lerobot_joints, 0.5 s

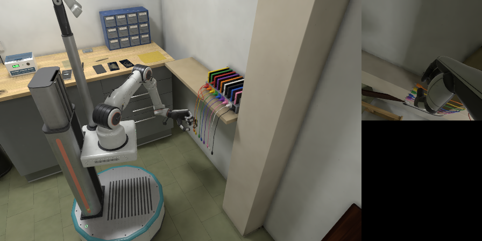R joints -54 69 92 -121 98 51, 576 227 621, 34 -92 -20, 94 33 5, 11, tips 24 44 155, 25 89 156, 9 61 105, -14 57 94, -30 55 84. Torso joints 392. Base. Camera 271 -1059 1728, 13 78 -61, 98 -18 -1
{"j1.pos": -53.6, "j2.pos": 69.4, "j3.pos": 92.0, "j4.pos": -121.0, "j5.pos": 97.8, "j6.pos": 51.0, "grip.pos": 8, "thumb_x.pos": 24.4, "thumb_y.pos": 43.5, "thumb_z.pos": 154.9, "index_x.pos": 25.2, "index_y.pos": 89.5, "index_z.pos": 156.4, "middle_x.pos": 9.3, "middle_y.pos": 61.4, "middle_z.pos": 105.5, "ring_x.pos": -14.0, "ring_y.pos": 57.0, "ring_z.pos": 93.9, "little_x.pos": -30.0, "little_y.pos": 55.5, "little_z.pos": 84.4, "t1.pos": 391.6, "forward.pos": 0.0, "left.pos": 0.0, "turn_left.pos": 0.0}

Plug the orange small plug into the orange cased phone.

{"j1.pos": -51.5, "j2.pos": 69.7, "j3.pos": 93.1, "j4.pos": -124.7, "j5.pos": 99.5, "j6.pos": 53.9, "grip.pos": 8, "thumb_x.pos": 24.5, "thumb_y.pos": 43.9, "thumb_z.pos": 154.8, "index_x.pos": 25.1, "index_y.pos": 89.3, "index_z.pos": 156.6, "middle_x.pos": 9.2, "middle_y.pos": 61.5, "middle_z.pos": 105.3, "ring_x.pos": -14.0, "ring_y.pos": 57.0, "ring_z.pos": 93.6, "little_x.pos": -30.4, "little_y.pos": 55.3, "little_z.pos": 84.8, "t1.pos": 391.6, "forward.pos": 0.0, "left.pos": 0.0, "turn_left.pos": 0.0}
